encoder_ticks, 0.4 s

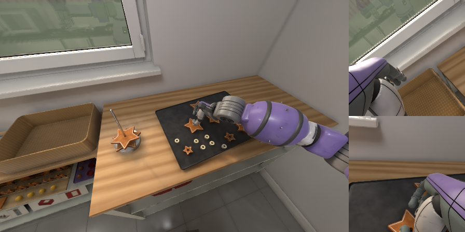R joints 65 57 -61 119 34 -59 87, 505 -147 89, 11 43 -90, 97 -25 0, 21, tips 17 22 106, 17 71 107, 6 44 74, -10 40 66. L joints 91 87 -41 105 80 -86 26, 441 447 345, 0 -1 -100, -99 -17 0, 96, tips 15 12 123, 21 -106 124, 4 -106 125, -13 -107 122. Torso joints 478. Base. Camera 141 -10 508, 68 -9 -73, -13 -99 0
2789,2693,1350,3398,2430,1373,3043,21,17,22,106,17,71,107,6,44,74,-10,40,66,3081,3033,1584,3243,2960,1069,2343,96,15,12,123,21,-106,124,4,-106,125,-13,-107,122,478,0,0,2048

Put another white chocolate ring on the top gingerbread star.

2757,2809,1370,3404,2395,1366,3170,19,16,23,106,17,71,108,5,44,74,-10,40,66,3082,3033,1585,3243,2960,1067,2343,96,15,12,123,21,-106,124,4,-106,125,-13,-107,122,478,0,0,2048
